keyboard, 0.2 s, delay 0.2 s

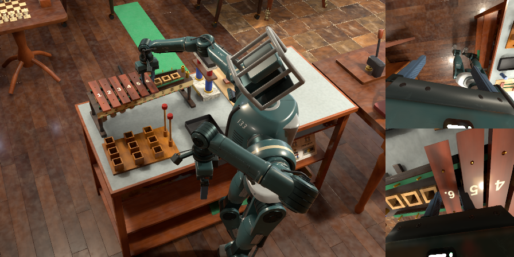R -199 1380 1701, 0 100 -1, -89 0 -45, 42. L 53 1069 822, 0 100 0, -9 0 100, 110. Base. Camera 1577, 2 71 70, 100 -2 0

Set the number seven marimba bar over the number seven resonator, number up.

R> d3 r42 s1 e2
